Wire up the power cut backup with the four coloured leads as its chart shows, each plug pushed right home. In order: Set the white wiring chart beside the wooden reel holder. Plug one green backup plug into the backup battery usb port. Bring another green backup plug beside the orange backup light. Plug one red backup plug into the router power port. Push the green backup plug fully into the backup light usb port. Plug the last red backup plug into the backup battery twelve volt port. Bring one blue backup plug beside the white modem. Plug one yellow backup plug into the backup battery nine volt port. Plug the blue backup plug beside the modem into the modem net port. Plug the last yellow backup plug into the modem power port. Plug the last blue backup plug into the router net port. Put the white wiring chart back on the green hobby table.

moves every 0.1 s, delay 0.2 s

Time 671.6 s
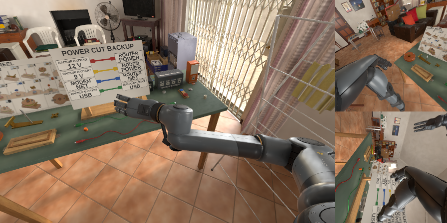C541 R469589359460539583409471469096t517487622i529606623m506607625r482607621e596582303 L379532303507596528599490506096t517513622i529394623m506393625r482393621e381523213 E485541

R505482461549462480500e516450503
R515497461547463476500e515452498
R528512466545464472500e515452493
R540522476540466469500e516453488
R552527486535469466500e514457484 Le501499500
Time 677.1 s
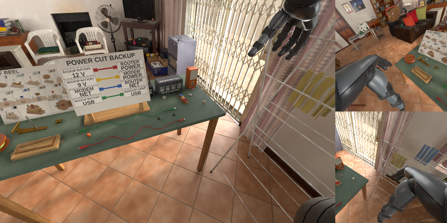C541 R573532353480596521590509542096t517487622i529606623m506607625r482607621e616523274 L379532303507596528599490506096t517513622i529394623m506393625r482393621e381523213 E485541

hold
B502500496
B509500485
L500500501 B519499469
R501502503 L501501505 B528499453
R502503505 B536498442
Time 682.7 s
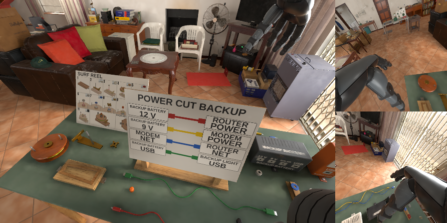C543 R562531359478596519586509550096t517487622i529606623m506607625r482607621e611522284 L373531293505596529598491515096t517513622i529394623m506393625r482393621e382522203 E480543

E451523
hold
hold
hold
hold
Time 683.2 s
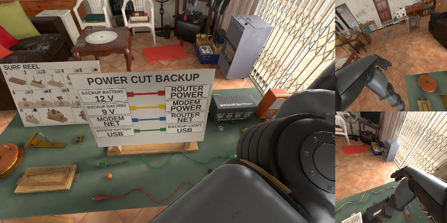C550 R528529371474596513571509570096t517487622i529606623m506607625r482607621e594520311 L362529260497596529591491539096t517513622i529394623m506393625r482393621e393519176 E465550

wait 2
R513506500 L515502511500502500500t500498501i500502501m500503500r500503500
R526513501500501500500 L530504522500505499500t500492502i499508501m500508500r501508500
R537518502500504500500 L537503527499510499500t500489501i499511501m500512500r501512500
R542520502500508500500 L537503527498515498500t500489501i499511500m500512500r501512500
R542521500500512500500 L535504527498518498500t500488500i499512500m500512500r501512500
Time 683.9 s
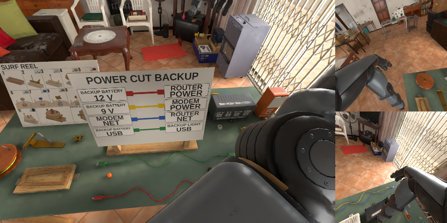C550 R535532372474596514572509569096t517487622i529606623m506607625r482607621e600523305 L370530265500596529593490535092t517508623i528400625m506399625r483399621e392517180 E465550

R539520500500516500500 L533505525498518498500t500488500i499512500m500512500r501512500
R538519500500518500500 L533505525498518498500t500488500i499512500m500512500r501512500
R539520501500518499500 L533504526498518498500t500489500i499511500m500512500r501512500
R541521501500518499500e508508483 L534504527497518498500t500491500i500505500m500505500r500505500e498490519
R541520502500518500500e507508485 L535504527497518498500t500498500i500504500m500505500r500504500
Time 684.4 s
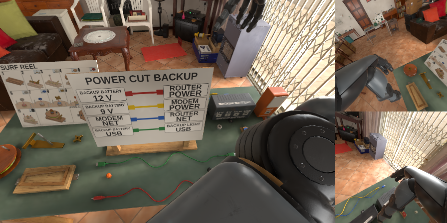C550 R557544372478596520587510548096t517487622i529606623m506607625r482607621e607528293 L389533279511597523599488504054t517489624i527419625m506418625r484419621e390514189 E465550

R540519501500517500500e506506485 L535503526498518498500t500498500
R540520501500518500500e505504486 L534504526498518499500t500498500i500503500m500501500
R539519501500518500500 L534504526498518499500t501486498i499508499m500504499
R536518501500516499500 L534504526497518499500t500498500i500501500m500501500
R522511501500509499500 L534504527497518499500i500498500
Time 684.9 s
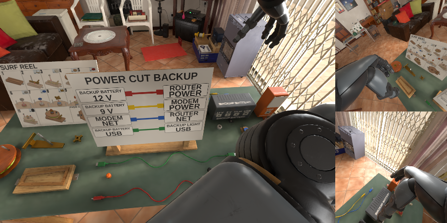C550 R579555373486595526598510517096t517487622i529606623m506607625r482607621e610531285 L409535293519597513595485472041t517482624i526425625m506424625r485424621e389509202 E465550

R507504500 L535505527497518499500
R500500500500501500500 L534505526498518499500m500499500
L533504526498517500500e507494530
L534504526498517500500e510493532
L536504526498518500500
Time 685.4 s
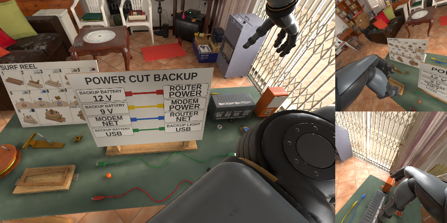C550 R587559373490596528599510505096t517487622i529606623m506607625r482607621e610531283 L428537306522597500580482442039t517481624i526425625m506425625r485424621e392506219 E465550

L536504526498518501500
L535504526497518501500
L535505526497518501500
L535505526498518501500
L535505526498517501500
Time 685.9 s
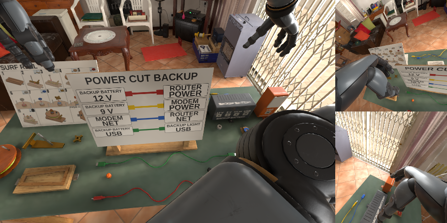C550 R587559373490596528599509505096t517487622i529606623m506607625r482607621e610530283 L447539320518597487557479420039t517481624i526425625m506425624r485424621e399505238 E465550

L535504526498517501500
L536504526498518501500
L536504526499518502500
L536506526499518502500
L535508525499517502500e531504526
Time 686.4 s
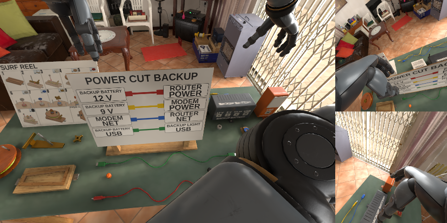C550 R587559373490596528599509505096t517487622i529606623m506607625r482607621e610530283 L466542333510597477528475407039t517481624i526425625m506425624r485424621e412507256 E465550

L531511522499513501500
L526513518500508501500
L515510511
L504504503501501500500
hold
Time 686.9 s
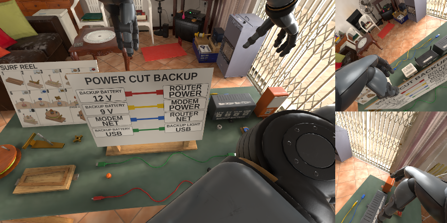C550 R587559373490596527599509505096t517487622i529606623m506607625r482607621e610530283 L483547345501596474506474404039t517481624i526425625m506425624r485424621e426510267 E465550

hold
hold
hold
L505512494
L508525486
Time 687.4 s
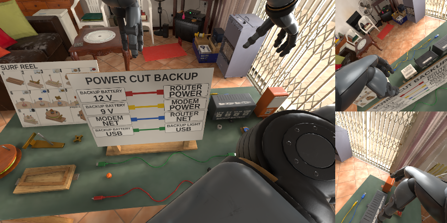C550 R587559373490596528599509505096t517487622i529606623m506607625r482607621e611530283 L483548345501597474506474403039t517481624i526425625m506425624r485424621e426510267 E465550

L507531484500499500500
L504532487
L502529490
L501525493
L501514496
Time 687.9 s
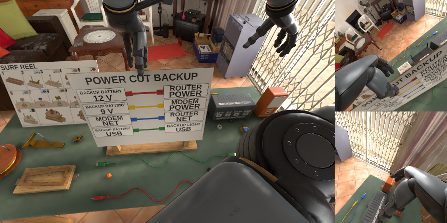C550 R587559373490596527599510505096t517487622i529606623m506607625r482607621e611530283 L486562339501597475507475403039t517481624i526425625m506425624r485424621e420514266 E465550

L500505498
hold
hold
Lt500497500i500503500m500503500r500503500
Lt500494500i500505500m500505500r500505500
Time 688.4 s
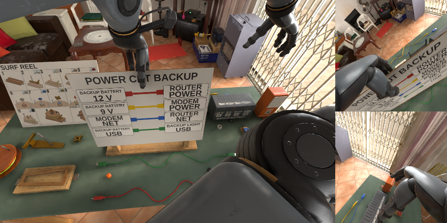C550 R587559373490596528599510505096t517487622i529606623m506607625r482607621e610530283 L486567337501597475507474404039t517481624i526425625m506425624r485424621e419515266 E465550

Lr500505500
Lt500495500i500505500m500505500r500505500
L500500500500499500500t500496500i500505500m500505500r500505500
Lt500496500i500505500m500505500r500505500
Lt500496500i500505500m500505500r500505500
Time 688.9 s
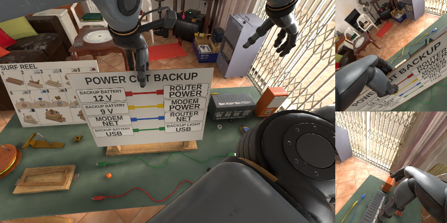C550 R587559373490596527599509505096t517487622i529606623m506607625r482607621e610530283 L486567337501597474507474404025t517474624i525432625m506432625r486432621e419515266 E465550

Lt500495500i500505500m500505500r500505500
Lt499495500i500505500m500505500r500505500
Lt499495500i500505500m500505500r500506500
Lt500495500i500505500m500505500r500506500
Lt500495500i500505500m500505500r501506500
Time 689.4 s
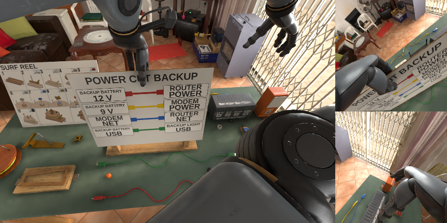C550 R587559373490596527599510505096t517487622i529606623m506607625r482607621e610530283 L486567337501597474507474404011t517467624i525440625m506440625r486439621e419515266 E465550

Lt500495500i499505500m500505500r501506500
Lt500495500i499506500m500505500r501506499
Lt500498499i500501499m500501499r500502499
Lt502483493i499508496m500504497r500504498
L500500498t505468484i499515492m500507495r500505498
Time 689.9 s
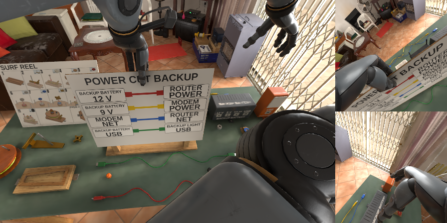C550 R587559373490596527599510505096t517487622i529606623m506607625r482607621e610530283 L486567337501597474507474404001t516463625i524446625m506445625r487446622e419515266 E465550

L501498491503500500500t506460477i498521489m500511494r501506497
L502495482506500500500t506462478r501507497
L502493477507500500500i498521489
L502490478506500501500
L501482487504500500500
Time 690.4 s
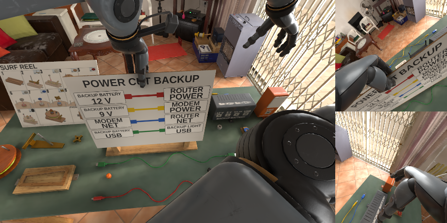C550 R587559373490596527599510505096t517487622i529606623m506607625r482607621e610530283 L486566331501598481507481402000t516460623i524446624m506446624r487446621e415512262 E465550

L501475496
L500470500
L500468501
L500478500
hold
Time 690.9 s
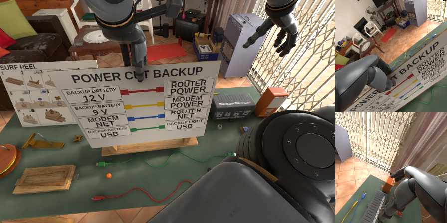C550 R587559373490596527599509505096t517487622i529606623m506607625r482607621e610530283 L487553328501599485507485401000t516460623i524446624m506446624r487447621e415508258 E465550

L500498499
hold
L499497499
L491492492
L481486484500498501500e486493482
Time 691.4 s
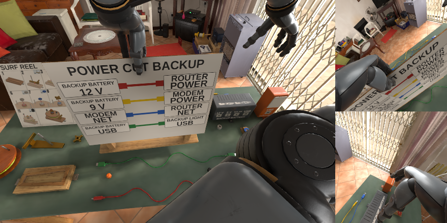C550 R587559373490596527599509505096t517487622i529606623m506607625r482607621e611530283 L487551328501599485507484401000t516460623i524446624m506446624r487447621e415507258 E465550

L467486481499491500500e481492476
L458490482498485500500e479495474
L453495485498482500500e479498473
L452498487498481500500e481499473
L453498488498481500500t508463479i498522489
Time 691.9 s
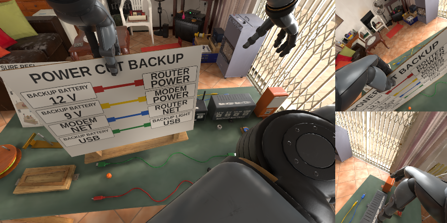C550 R587559373490596527599510505096t517487622i529606623m506607625r482607621e611530283 L469547320505599484525483405000t516460623i524446624m506446624r487447621e405505246 E465550

L453498487499482500500
L453499487499482500500
L452499487498481500500
L452498487498481500500
L453498487498482499500
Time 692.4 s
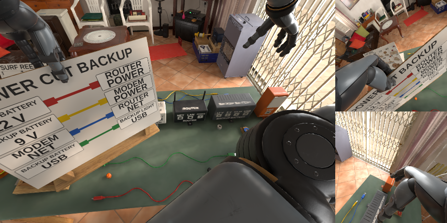C550 R587559373490596527599510505096t517487622i529606623m506607625r482607621e611530283 L443547314511598484556481420000t517460623i524445624m506446624r487447621e395506232 E465550

L453499487499482499500e492503476
L453499487499482500500e493502477
L453498487499481500500i498524488e494503480
L453498487499481499500e494505482
L452500488499482499500e495505483
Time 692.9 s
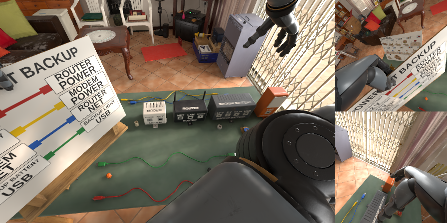C550 R587559373490596527599510505096t517487622i529606623m506607625r482607621e611530283 L418546308517598488580479444000t517460623i524445624m506446624r487448621e390508220 E465550

L453501488499482499500
L456504490499484499500
L460507492499487500500
L468511496499492500500
L477512499
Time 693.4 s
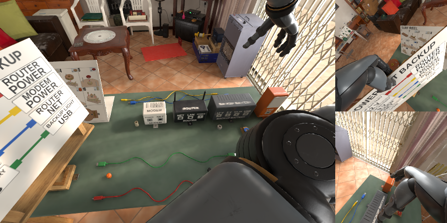C550 R587559373490596527599509505096t517487622i529606623m506607625r482607621e611530283 L393549303523597493593476471000t517460623i524445625m506446624r487448620e388512212 E465550

L488508500
hold
L501498500
hold
hold
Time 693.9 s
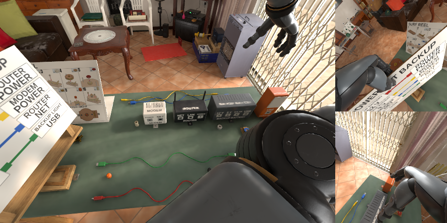C550 R587559373490596527599509505096t517487622i529606623m506607625r482607621e611530283 L387553303523597493593476473000t517460623i524445625m506446624r487448620e387514211 E465550

hold
L501504496501502499500
L501509492501504498500
L501511489501505497500
L502511490501505497500
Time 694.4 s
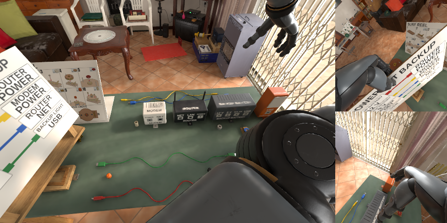C550 R587559373490596527599509505096t517487622i529606623m506607625r482607621e611530283 L387555301524597493592475471000t517460623i524445625m506446624r487448620e386515209 E465550

L502511494
L500510498500501499500
L494509502499501498500
L489507503499500496500
L489508503499500496500t506463479i498524487m500509496r500503499
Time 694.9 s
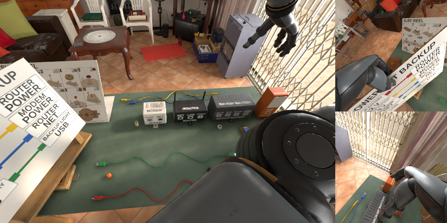C550 R587559373490596527599510505096t517487622i529606623m506607625r482607621e610530283 L386561299527596493590472466000t517460623i524445625m506446623r487448620e385517205 E465550

L491508502499500496500
L494507502
L497507501
hold
hold
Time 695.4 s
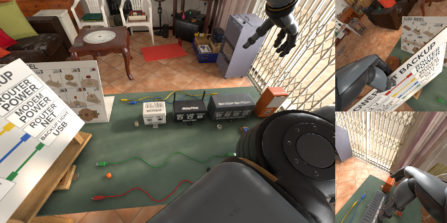C550 R587559373489596528599510505096t517487622i529606623m506607625r482607621e610531283 L382561300532595492588468466000t517460623i524446624m506447623r487449620e384519207 E465550

L498508499499500500500t504471485i499518491m500506497r500502499
Lt501489496i500506497m500502499r500501500
Lt500501500i500499500m500499500r500499500
Li500498500m500498500r500498500
Lt500500499i500497500m500497500r500497500
Lt500501499i500497500m500497500r500497500
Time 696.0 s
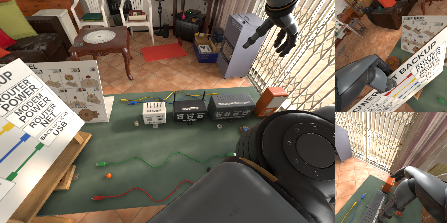C550 R587559373489596527599510505096t517487622i529606623m506607625r482607621e610530283 L382563300531595491588467466002t517464624i524445624m506446623r487448620e384519206 E465550

Lt500505500i501494501m500494501r499493500
L501500500t500512500i501490501m500489501r499487501
Lt500515500i501489500m500488501
Lt500513500r499490501
Lt500504500
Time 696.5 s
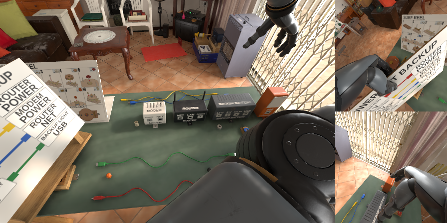C550 R587559373490596528599510505096t517487622i529606623m506607625r482607621e610530283 L383563300532595491588467466023t517474623i525434625m506435624r486435621e384519206 E465550

Lt500498500m500498500
L500498500
L497490500
L494481501
L491474502e504491505
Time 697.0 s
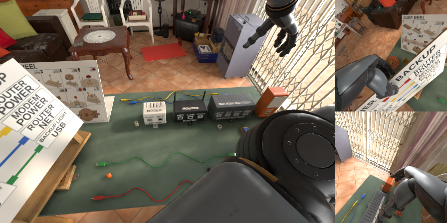C550 R587559373490596527599509505096t517487622i529606623m506607625r482607621e610530283 L382562300532594491588467466030t517477623i526430624m506430624r485430621e384519207 E465550

L490470503
L489467503
L490470503
L494482501
L498493500
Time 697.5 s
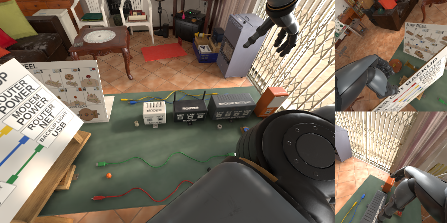C550 R587559373490596528599510505096t517487622i529606623m506607625r482607621e610530283 L377546302532594491588467466030t517477623i526430624m506430624r485430621e386514210 E465550

hold
hold
hold
hold
hold
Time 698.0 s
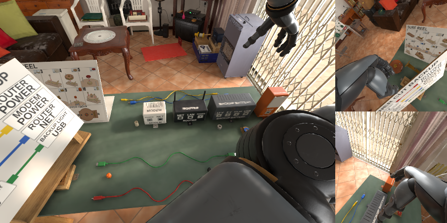C550 R587559373490596528599509505096t517487622i529606623m506607625r482607621e610530283 L376544302532594491588467466030t517477623i526430624m506430624r485430621e387514211 E465550

hold
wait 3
Rm500497500
Rm500480498r501487502
Rm500453484r503461495
Ri500499500m500444461r505440469
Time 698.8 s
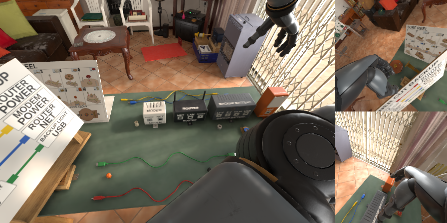C550 R587559373490596527599509505096t517487622i529606623m506605625r482606621e610530283 L376544302532595491588467466030t517477623i526430624m506430624r485430621e387514211 E465550

Rm500461456r504450451
Rm500485468r501476455
hold
Rr500499491
Rt500501500i500497501r500500496
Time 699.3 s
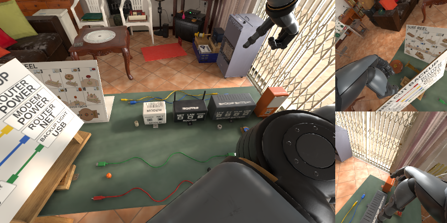C550 R587559373490596527599509505071t517487622i529605624m506544577r487540572e610530283 L376544302532594491588467466030t517477623i526430624m506430624r485430621e387514211 E465550

R488506494500497500500t500506502i499488502r500500498 L497497490
R472514486500494500500t500512502i499484499e500495495 L493492477
R462519480500493499500t500514501i499487497e500495497 L489489468501497500500
R458520478500492499500t500510499i499489490e499498502 L488488466503493501500
R456521478499491500500t500508494i499489486e499500506 L490489469504489502500
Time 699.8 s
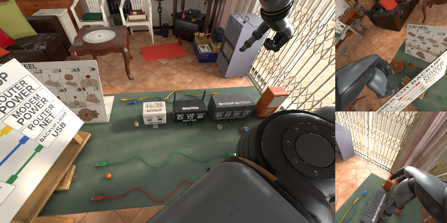C550 R579563369488596527599509510055t517496624i528590624m506544575r487540567e610529282 L374542296531595492589468466030t517477623i526430624m506430624r485430621e386514203 E465550

R458522480499491501500t500511486i499489488e498500509 L493491475505486503500
R458523481500491501500t500511485i499490494 L494492477505484504500
R458523480500491500500t500510489i499490498 L494492477505483504500
R458521479499492500500t500510496i500495500 L493491477505483504500
R457520479499492500500t500510499i500495500 L493492477505483504500
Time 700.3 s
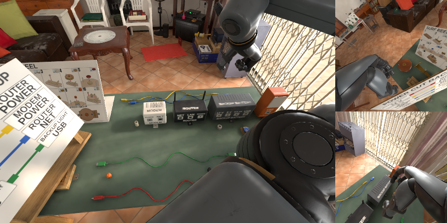C550 R555575359485596525596508526028t517514610i526573609m506544575r487540567e609528288 L369537281527596507596475486030t517477623i526430624m506430624r485430621e388516189 E465550

R457521480500491500500t500503499i500497499m500500499 L493492477504483505500
R458521481500491500500t500497500i500499500 L494492478504484506500
R459522480499491500500t500501500i500499500 L495492478504484506500
R459522480499491500500 L495492477503483505500
R457521479500491500500t500504500 L494492477503483505500
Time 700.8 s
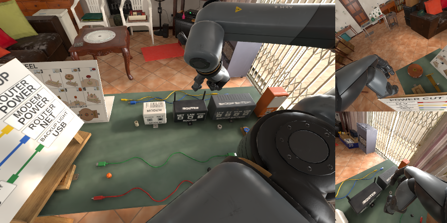C550 R532586348482596523591507541018t517521607i526567609m506544575r487540567e599525307 L365532269513596523597484515030t517477623i526430624m506430624r485430621e391518180 E465550

R458521480500492500500t500503499i500496499e457497542 L494493478503484506500
R458521480500492500500t501511496i499489495m500499498r500500497 L496495485502488505500
R458520481500491500500t500502500i500501500m500500501r500499500 L498497494
R458522480499491500500m500500501r500500501
R458522480500491501500
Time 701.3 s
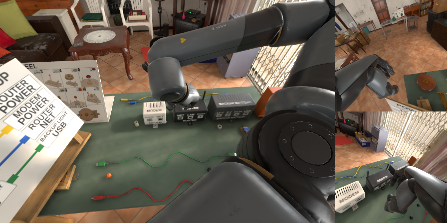C550 R508598338480596520583506555005t518530606i525559606m506544574r487540565e575525330 L362529260497595530591491540030t517477623i526430624m506430624r485430621e393520175 E465550

R458521480500491501500i500502501
R457521480500491500500e443512515
R457521480500491500500e443513509
R457521480500491500500e446515504
R458521480500491501500
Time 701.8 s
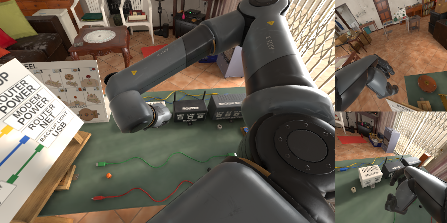C550 R484610327478596517573505568011t517527607i526566609m506544575r487540567e543532341 L362529260497596529591491540030t517477623i526430624m506430624r485430621e393519175 E465550

R458521480500491501500 L501500500
R458521480500491500500
R458521481500491500500
R458523481500491501500
R459524481500492501500
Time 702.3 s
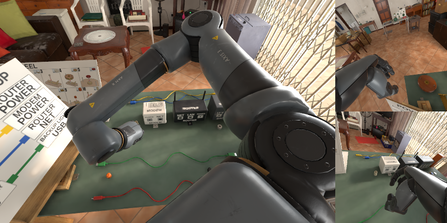C550 R461621317476596513561504579012t517527607i526566609m506544575r487540567e517542338 L362529260497596529591491540030t517477623i526430624m506430624r485430621e393519175 E465550

R469528485500493501500
R481533491500494501500
R492525496500496501500
R498511500
hold
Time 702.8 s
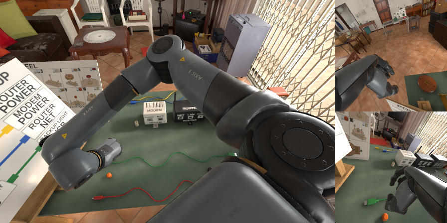C550 R444636309474596511550504586012t517527607i526566609m506544575r487540567e503551331 L362529260497596529591491540030t517477623i526430624m506430624r485430621e393520175 E465550

hold
R493512500
R486524499
R487528499500501500500
R492526499
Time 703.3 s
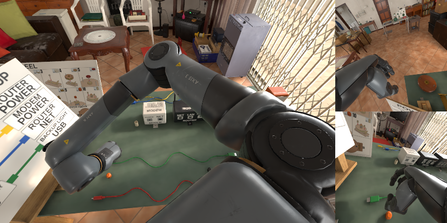C550 R442641310474596511550504587012t517527607i526566609m506544575r487540567e500555329 L362529260497595529591491540030t517477623i526430624m506430624r485430621e393520175 E465550

R496523499
R498518500
R500510500
R500503500
hold
